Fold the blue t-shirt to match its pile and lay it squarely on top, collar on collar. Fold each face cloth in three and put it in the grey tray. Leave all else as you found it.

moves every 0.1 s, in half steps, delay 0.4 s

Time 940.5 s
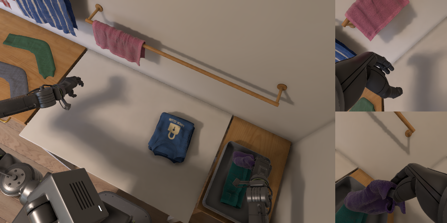C564 R606751314517592536541460582002t509535603i514550605m502550606r489544602l477545592e567702209 L413758397511596524457526413043t513488605i518433605m503432605r489432602l477431592e337703326

R484526471494500503500t508527485
R484528471494500503500
R484528471494500503500
R484530471494500503500
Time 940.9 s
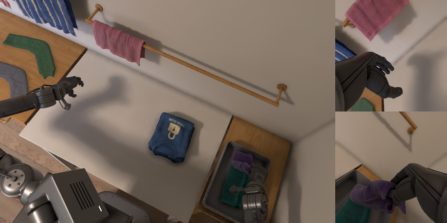C564 R603756307516592534541462583002t509535603i514550605m502550605r489544602l477545592e566701205 L413758397511596524457526413043t513488605i518433605m503432605r489432602l477431592e337704326

R485530472493500502500
R485530472493500502500
R487530473494500503500
R485530475493500504500
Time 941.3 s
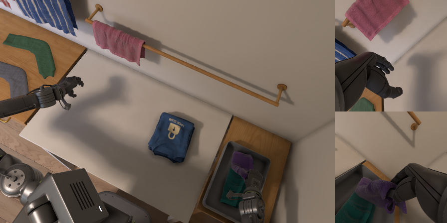C564 R600760303515594532542465584002t509535603i514550605m502550605r489544602l477545592e564700202 L413758397511596524457526413043t513488605i518433605m503432605r489432602l477431592e337704326

R487530476493500504500
R487530476493500504500
R488530478494500503500
R490528479494500503500
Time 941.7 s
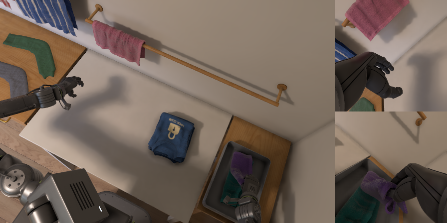C564 R598766298514595528542468585002t509535603i514550605m502550605r489544602l477545592e563700200 L413758397511596524457526413043t513488605i518433605m503432605r489432602l477431592e337704326

R488528480493500502500
R490528482492500503500
R490526482492500503500
R493518487r500499500
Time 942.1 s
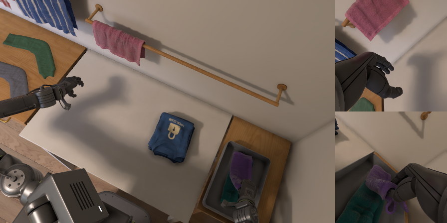C564 R596772293511596524543473586002t509535603i514550605m502550605r489544602l477545592e563699200 L413758397511596524457526413043t513488605i518433605m503432605r489432602l477431592e337704326

hold
hold
hold
hold
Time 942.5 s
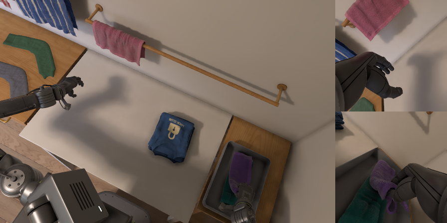C564 R594777290510598520543478588002t509535603i514550605m502550605r489544602l477545592e563700200 L413758397511596524457526413043t513488605i518433605m503432605r489432602l477431592e337704326

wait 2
R498500496
R497504494499500501500
R498508493
R497512492497500503500
R497512492
R496512493496502502500
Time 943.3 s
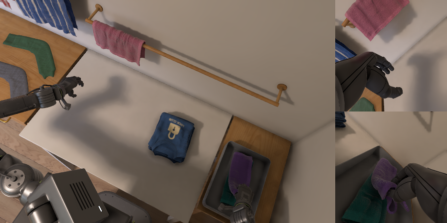C564 R594778289509598519543479588002t509535603i514550605m502550605r489544603l477545592e563700200 L413758397511596524457526413043t513488605i518433605m503432605r489432602l477431592e337704326

R496510493496502502500
R496510493496500502500
R496510493496500502500
R496512493
